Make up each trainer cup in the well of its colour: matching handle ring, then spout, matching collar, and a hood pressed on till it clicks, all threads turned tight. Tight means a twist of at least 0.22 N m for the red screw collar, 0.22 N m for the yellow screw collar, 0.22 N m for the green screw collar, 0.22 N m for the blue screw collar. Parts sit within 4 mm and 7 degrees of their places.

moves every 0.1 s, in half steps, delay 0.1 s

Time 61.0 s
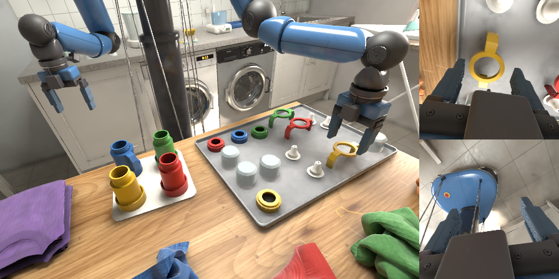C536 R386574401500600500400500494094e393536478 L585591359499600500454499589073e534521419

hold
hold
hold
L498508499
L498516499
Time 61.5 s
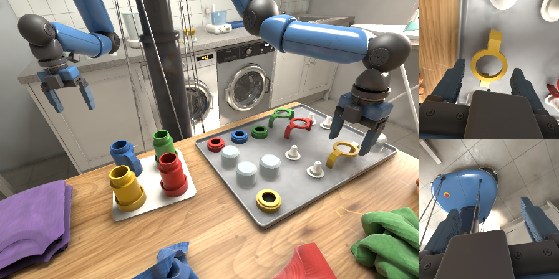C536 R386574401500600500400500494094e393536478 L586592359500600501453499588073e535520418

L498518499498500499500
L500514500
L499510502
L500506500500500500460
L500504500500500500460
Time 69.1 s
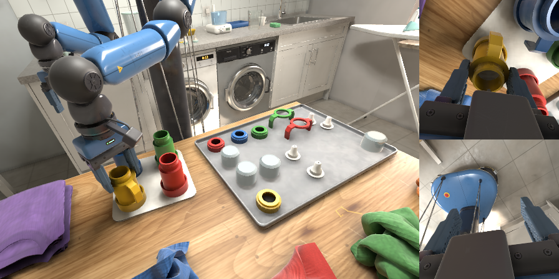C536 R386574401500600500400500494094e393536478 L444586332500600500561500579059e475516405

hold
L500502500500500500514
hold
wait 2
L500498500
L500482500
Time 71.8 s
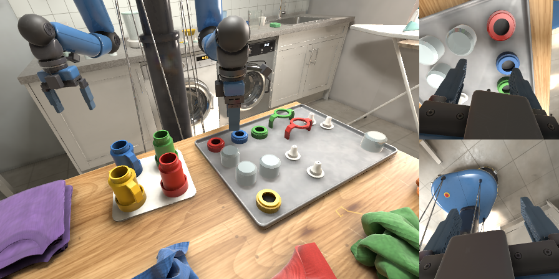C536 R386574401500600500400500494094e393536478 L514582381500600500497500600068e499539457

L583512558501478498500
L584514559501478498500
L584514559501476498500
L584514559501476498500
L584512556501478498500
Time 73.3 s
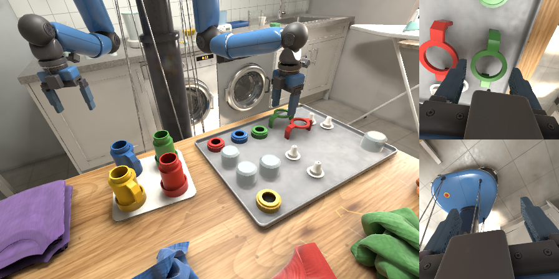C536 R386574401500600500400500494094e393536478 L559592412500600500455500590068e497539463

L500514500
L500518500
L500516500
L500512500
L500508500500500500460
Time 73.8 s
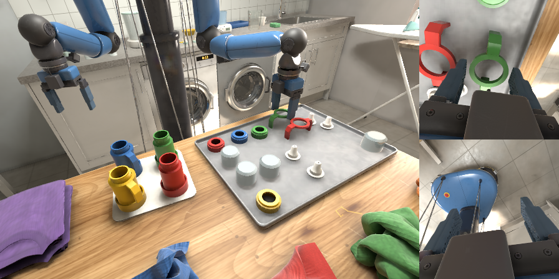C536 R386574401500600500400500494094e393536478 L559595412500600500455500590068e497539463

L499506502500500500460
L500502500498500499460
L500500500
L500500500500500500460
L500500500500500500490
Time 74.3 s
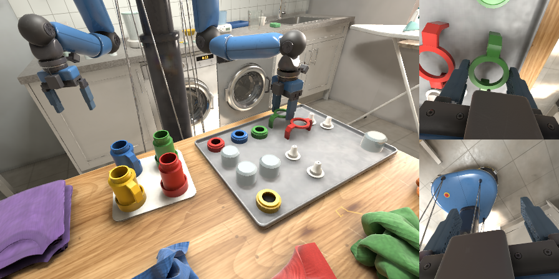C536 R386574401500600500400500494094e393536478 L559597412501600500455500590059e497539463

L500500500500500500490
L500500500500500500490
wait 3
L500480500
L496460500
L481438497501506503500
L463424494501512503500
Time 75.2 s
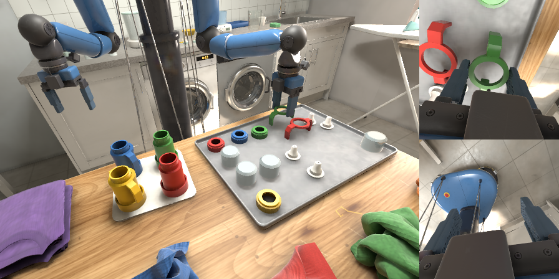C536 R386574401500600500400500494094e393536478 L558592412501600500455501590059e496539463

L440432489500518500500
L421450483500524500500
L407470480500528500500
L402488475499530502500
L401498472501530503500
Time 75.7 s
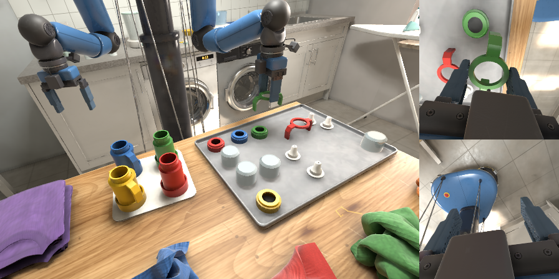C536 R386574401500600500400500494094e393536478 L541577408501600500473500596059e492539469

L403500469501530503500
L402500466499532502500
L402498463499532502500
L404498460499530502500
L407498457499530502500
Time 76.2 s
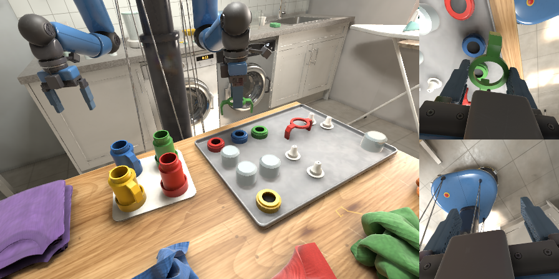C536 R386574401500600500400500494094e393536478 L514576400501600500502500600059e495538475

L409500454501530503500
L408500451498532504500
L409496449491532504500
L410494448484530505500
L412494444479530505500
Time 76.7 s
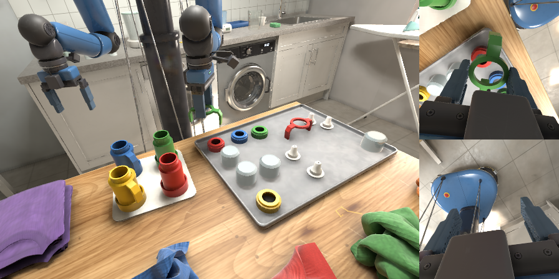C536 R386574401500600500400500494094e393536478 L489576387500600497531502595059e499539465

L415494443479530505500
L417496442479530505500
L424502443479530505500
L444510457478522507500
L463514471480514508500
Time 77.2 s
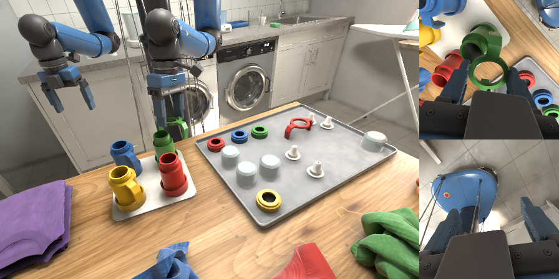C536 R386574401500600500400500494094e393536478 L466575372494598480556520580059e496539456

L482510486488508505500
L495502497495502502500
hold
hold
hold
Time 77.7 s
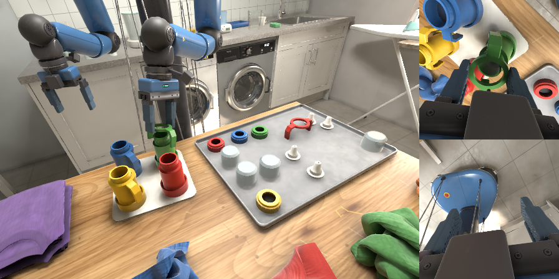C536 R386574402500600500400500494094e393536478 L461577368489595471560530574059e497539457

L501506498
L501510498
L500510500
L500510500
L499508497
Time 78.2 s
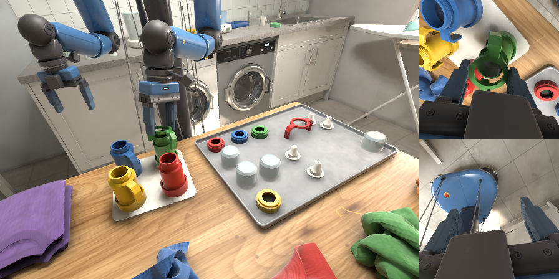C536 R386574401500600500400500494094e393536478 L461579368489595471560530574059e497539458

L497504494
L495500493
L497500494502500501500
L500502496508500498500
L501504498517500493500
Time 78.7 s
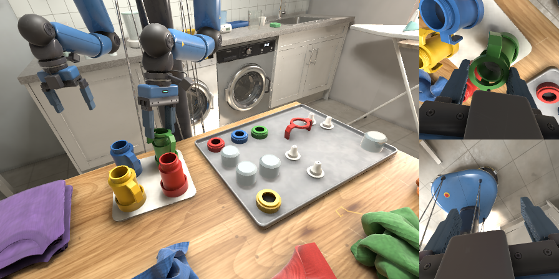C536 R386574401500600500400500494094e393536478 L461580366489595472560529574059e496539456

L499506502525500491500
L499506502529500488500
L499506502526500489500
L501506503523500492500
L501508503514500494500
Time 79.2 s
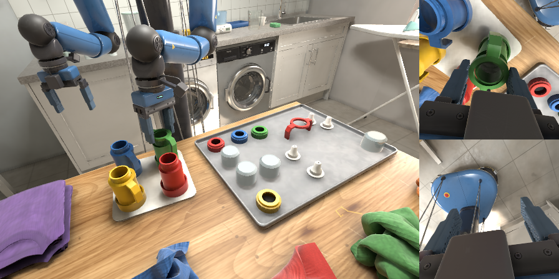C536 R386574401500600500400500494094e393536478 L461582366497600493561507579059e491537444

L502510501506500497500
L502510501
L501510503
L501512503
L500510500
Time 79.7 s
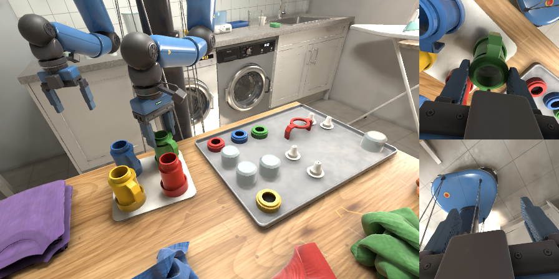C536 R386574402500600500400500494094e393536478 L461584367500600500562500579059e490536441

L500510500
hold
hold
L500502500500500500514
hold
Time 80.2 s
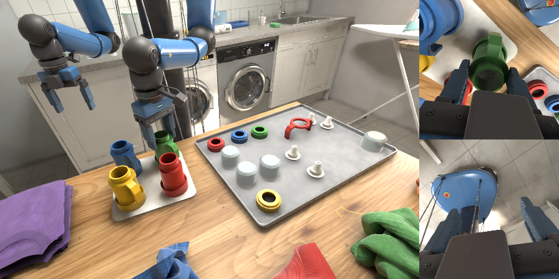C536 R386574401500600500400500494094e393536478 L461586367500600500562500579059e490537441

hold
hold
L500498500
L502482501
L502462501
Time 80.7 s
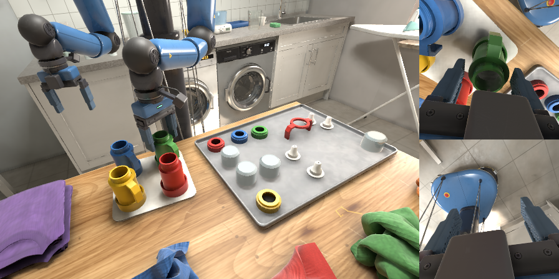C536 R386574401500600500400500494094e393536478 L461586367500600500562500579073e490537441

L510446503500498500500
L521438507500494500500
L545456513502486501500
L572486518502478501500
L590506523501472498500
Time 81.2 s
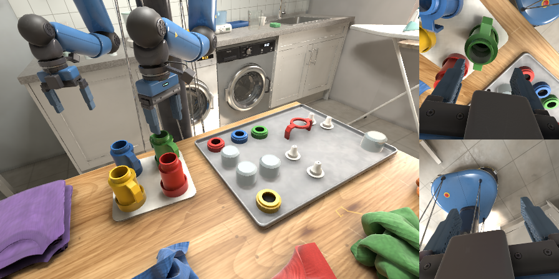C536 R386574401500600500400500494094e393536478 L466574369500600500557500582073e492537442

L600514526501470498500
L601516527500470500500
L601518527500468500500
L601518527501468498500
L602518525501468498500
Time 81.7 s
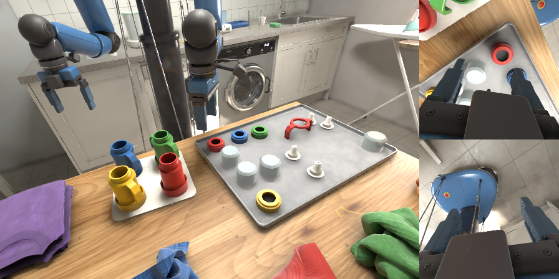C536 R386574402500600500400500494094e393536478 L493577375499600500532500595073e498539452

L602516525499468497500
L602516525499470497500
L602516525501470498500
L601518527501468498500
L602518525501468498500
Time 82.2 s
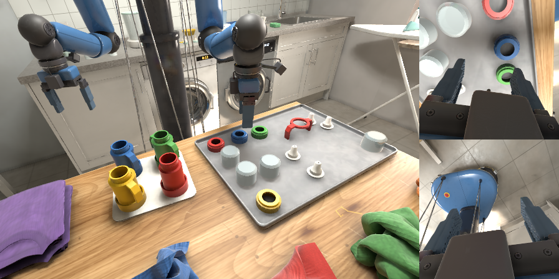C536 R386574402500600500400500494094e393536478 L521582383499600500502500600073e500539457

L602516525501470498500
L602516525501470498500
L602516525499468497500
L602518525499468497500
L600520524501470498500
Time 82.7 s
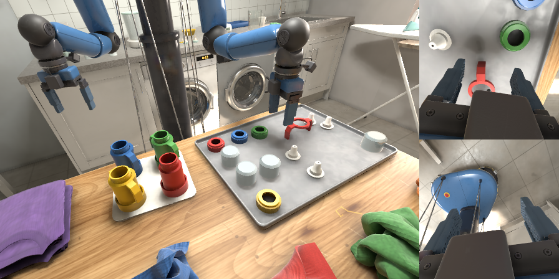C536 R386574401500600500400500494094e393536478 L552587391499600500469500595073e504539454

L579522517501478498500
L552522512501484498500
L528514506
hold
hold
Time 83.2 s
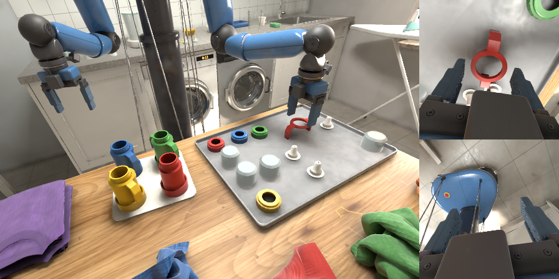C536 R386574401500600500400500494094e393536478 L568592394500600500454500589073e511538450

hold
L500508500
L500516500500498500500
L500518500
L500516500
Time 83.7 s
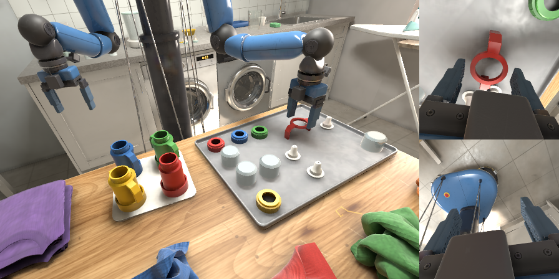C536 R386574401500600500400500494094e393536478 L568594394500600500454500589073e511538450

L500512500
L500508500500500500460
L500504500498500499460
L500502500498500499460
hold
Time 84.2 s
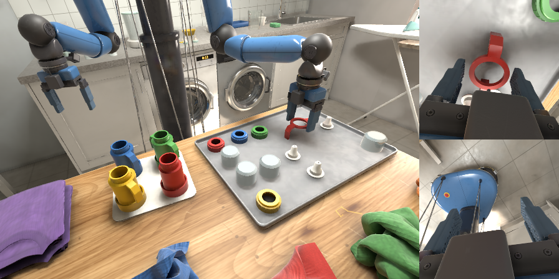C536 R386574401500600500400500494094e393536478 L568597394500600500454500589073e510538450

hold
hold
hold
L500500500500500500460
L500500500500500500460
L500500500500500500490
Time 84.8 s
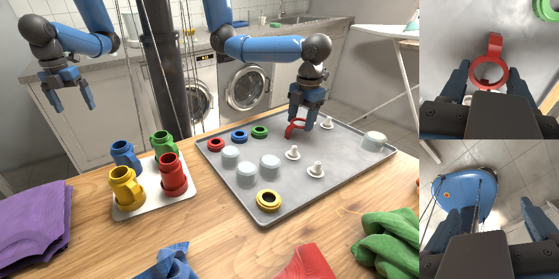C536 R386574401500600500400500494094e393536478 L568597394500600500454500589059e510538450

L500500500500500500490
L500500500500500500490
hold
L500488500
L498468499
L488446493502504501500
L470426484502510501500
L449426473500518500500
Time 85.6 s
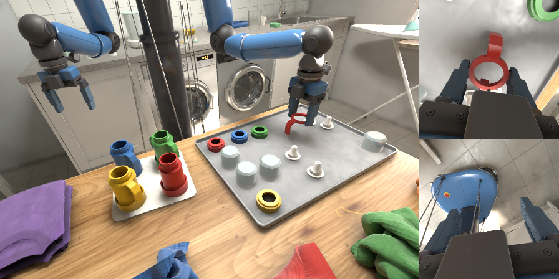C536 R386574401500600500400500494094e393536478 L567590394500600500455500589059e510538450

L429442462500524500500
L415462455501528503500
L408480451501530503500
L406490450499530502500
L405492449499532502500
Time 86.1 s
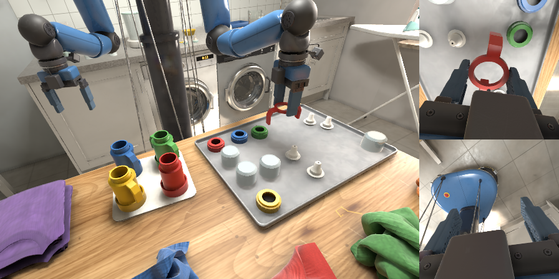C536 R386574402500600500400500494094e393536478 L550576384500600500473500596059e506538448

L405492449499532502500
L405492449500532500500
L405494449500532500500
L403494448499532502500
L405492449501532503500
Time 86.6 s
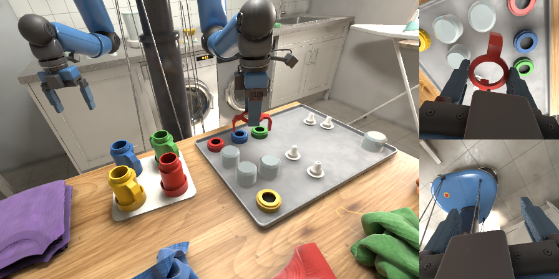C536 R386574402500600500400500494094e393536478 L521574369501600500506500600059e503537443

L406492447499532502500
L406492447495532502500
L405490449488532501500
L404488451481532501500
L404486451478532502500
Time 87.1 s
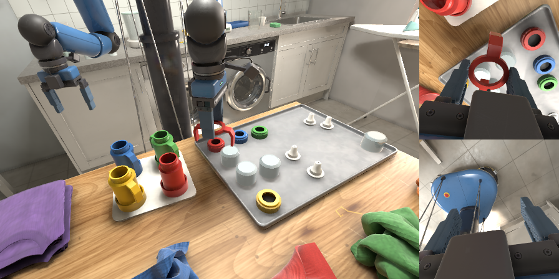C536 R386574401500600500400500494094e393536478 L495571355500600496536503593059e497535434

L412498453478528502500
L422516459478526504500
L440530468478520504500
L465536481479512505500
L484530492484506505500
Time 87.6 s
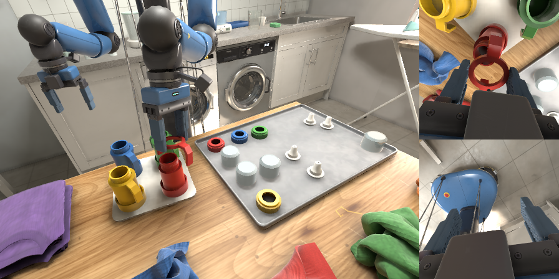C536 R386574401500600500400500494094e393536478 L473573343495597477558521579059e492534433

L496516500492502502500
hold
L500500500
hold
L501502498
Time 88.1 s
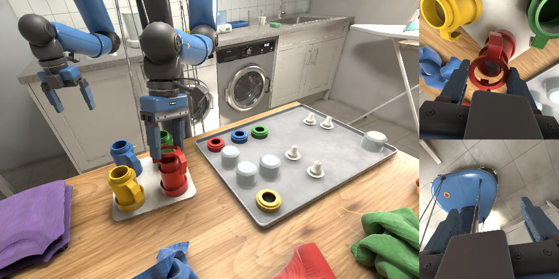C536 R386574402500600500400500494094e393536478 L470577342493595470559528576059e492536436

L500508500
L500510500
L500510500
L499508497
L498506495499500502500
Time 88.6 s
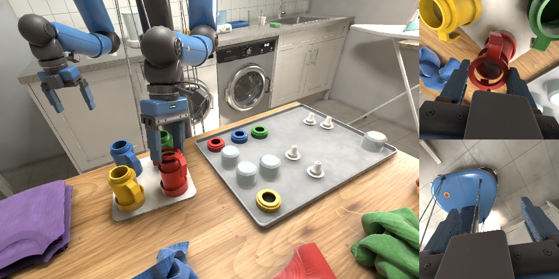C536 R386574401500600500400500494094e393536478 L470579342493595470559528576059e492536436

L498502492
L499500493500500500500
L500500496505500498500
L500504500516500495500
L500506500526500494500
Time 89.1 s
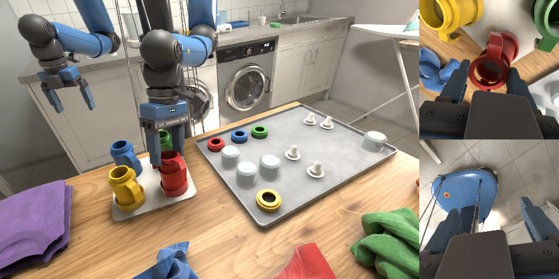C536 R386574401500600500400500494094e393536478 L470580340492595471559528576059e492535434

L500506500529500493500
L500506500528500494500
L499506502523500494500
L501506503518500496500
L500508504
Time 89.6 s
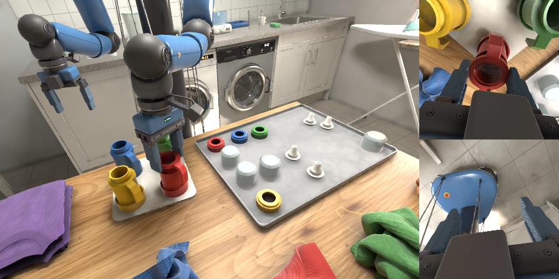C536 R386574401500600500400500494094e393536478 L470582340499600496560504580059e489529421

L501510503
L501512503
L502510501
L500510500
L500510500
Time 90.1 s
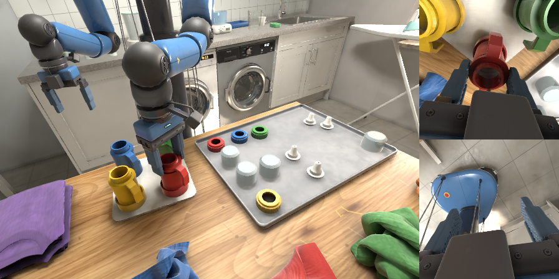C536 R386574402500600500400500494094e393536478 L470585341499600500560501580059e489528419

L499508502
hold
hold
hold
L500502500500500500514
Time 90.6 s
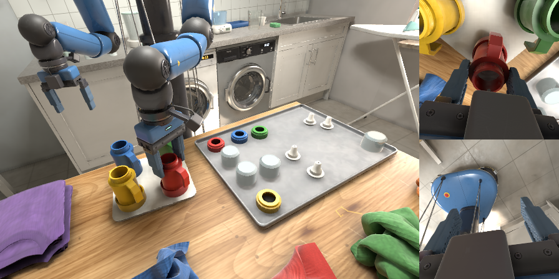C536 R386574402500600500400500494094e393536478 L470586341499600499560501580059e489528419

hold
hold
hold
hold
hold
L500494500
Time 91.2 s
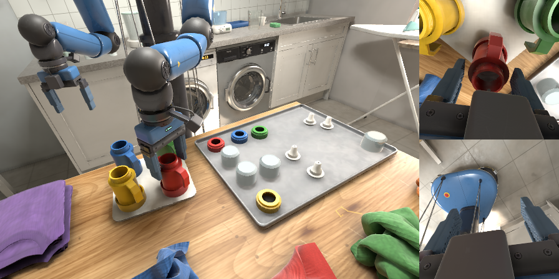C536 R386574401500600500400500494094e393536478 L470587341499600499560501580073e489528419

L500476500501500498500
L502456501
L510440503500498500500
L523442508500492500500
L551468516501480498500
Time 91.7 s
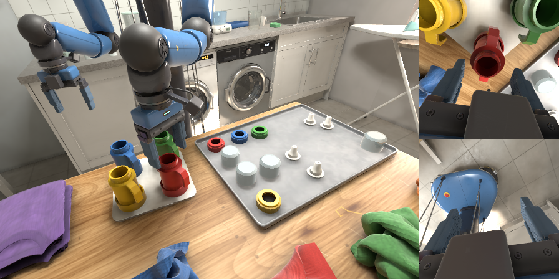C536 R386574401500600500400500494094e393536478 L472576342500600499559501581073e489528419

L577498521501470498460
L595516526502464501460
L600520529502460501460
L600520529500460500500
L600520529499460497473
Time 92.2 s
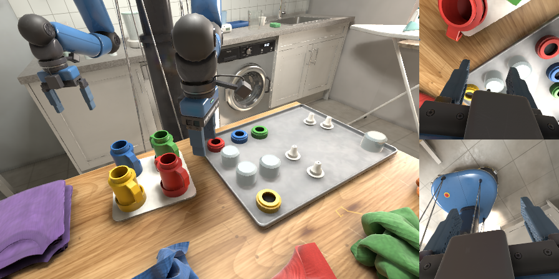C536 R386574401500600500400500494094e393536478 L495577348500600500531500595052e496532426

L599522530501460498500
L600522529500460500500
L602520529500460500500
L602520529501460498500
L600522529501462498500
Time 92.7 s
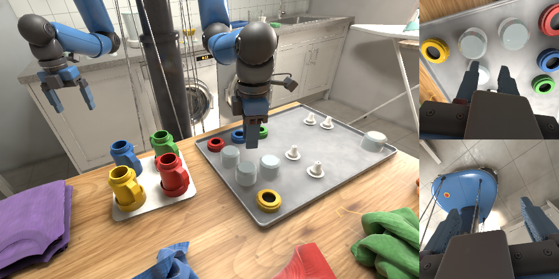C536 R386574401500600500400500494094e393536478 L523583356499600500492500600032e504534433

L600522529501462498500
L600520529499460497500
L592522527499464497500
L571522520500472500500
L545520513500482500500
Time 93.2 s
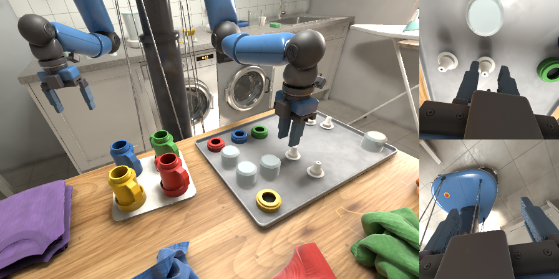C536 R386574401500600500400500494094e393536478 L550590364500600500458500591032e512534435

L522512505
L504502500501498498500
hold
hold
L499510502
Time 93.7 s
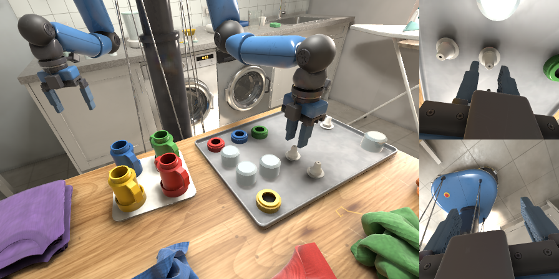C536 R386574401500600500400500494094e393536478 L554592365500600500452500588032e514534434

L499520502
L500522500
L500520500
L500518500
L500514500
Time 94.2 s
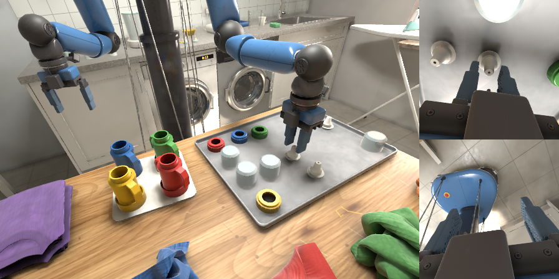C536 R386574401500600500400500494094e393536478 L554596365500600501452500588032e514534434

L500510500
L500506500498500499468
L500504500
hold
hold
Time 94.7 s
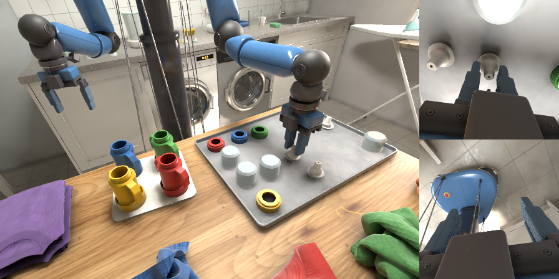C536 R386574401500600500400500494094e393536478 L554599365501600500452500588021e514534434

hold
hold
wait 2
L499482502
L496460500
L482438500502496501500
